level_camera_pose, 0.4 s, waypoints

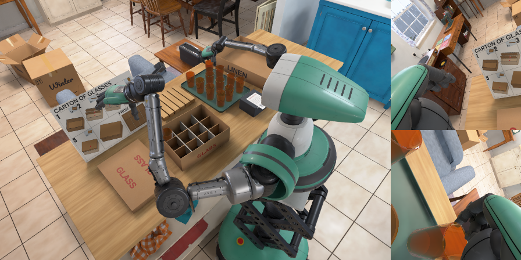R 37 937 1382, 15 94 31, -91 0 42, 36, tips 15 11 124, 15 80 125, 6 44 74, -10 40 66, -21 39 60. L -279 574 603, -25 96 11, 89 27 -37, 96, tips 15 12 123, 21 -106 124, 4 -106 125, -13 -107 122, -28 -104 102. Base. Camera 1029, -4 75 66, 100 5 0
R509734595515594531409500542036t500500500i500500500m500500500r500500500l500500500 L430644401475596511589527463096t500500500i500500500m500500500r500500500l500500500 B500500500

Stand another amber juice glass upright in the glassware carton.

R510732596515594531409500542018t501515499i501484498m500500495r500500495l501501495 L430643401475596511589527463096
